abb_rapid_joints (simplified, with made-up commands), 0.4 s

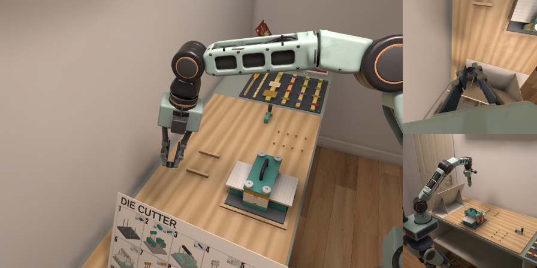R joints 29 39 46 70 -23 68 -102, 659 9 1122, 21 13 -97, -88 -40 -25, 17. Torso joints 377. Base. Camera 343 437 1657, 35 -67 -65, -90 -43 -4
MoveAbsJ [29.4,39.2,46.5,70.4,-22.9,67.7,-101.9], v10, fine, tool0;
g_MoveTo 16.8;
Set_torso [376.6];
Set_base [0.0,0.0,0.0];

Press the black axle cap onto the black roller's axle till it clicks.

MoveAbsJ [41.5,40.1,46.5,74.6,-17.3,66.7,-107.2], v300, fine, tool0;
g_MoveTo 0.4;
Set_base [-0.1,0.0,0.0];
